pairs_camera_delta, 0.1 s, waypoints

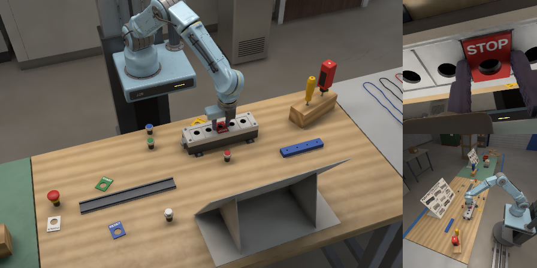R 89 -37 1585, -1 71 71, -94 23 -24, 39. Base. Camera 1170, -2 -71 -70

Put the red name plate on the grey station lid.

position x=+0 y=+1 z=+0 grip=+15 | base forward=+0 left=+0 turn_left=+0.0
